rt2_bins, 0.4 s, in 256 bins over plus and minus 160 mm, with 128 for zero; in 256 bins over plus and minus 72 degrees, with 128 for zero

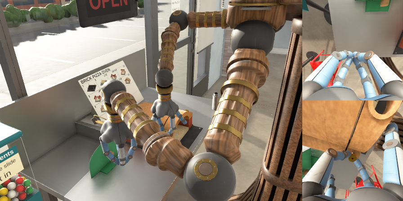R 441 139 134, 0 0 -100, -91 42 0, 21, tips 0 -21 178, 128 0 172, 0 20 178, -123 0 175. L 451 479 199, 0 0 -100, 71 -71 0, 5, tips 0 12 179, 13 0 180, 0 -12 179, -14 0 180. Base. Camera -26 1026 787, 47 -77 -43, -86 -51 -4

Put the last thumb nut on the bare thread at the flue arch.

0 128 128 117 128 128 128 247 128 128 128 128 128 128 128 128 128 128 128 128 128 128 128 128 128 128 250 128 128 128 128 128 128 128 128 128 128 128 128 128 128 128
